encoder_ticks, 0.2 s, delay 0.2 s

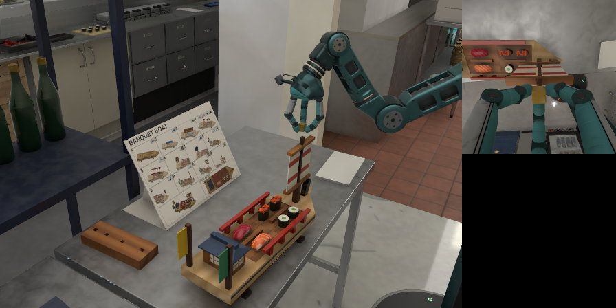R joints 13 50 94 18 -107 164, 602 -92 329, 0 0 -100, -97 -24 0, 17, tips 0 -19 152, 16 9 152, -12 7 151. Torso joints 723. Base. Camera 994 1005 831, -15 -87 -46, -99 15 2
2201,2622,3118,2252,830,3912,17,0,-19,152,16,9,152,-12,7,151,723,0,0,2048

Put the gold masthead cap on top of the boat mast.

2201,2613,3119,2251,839,3909,2,0,-13,150,11,3,150,-10,5,150,723,0,0,2048
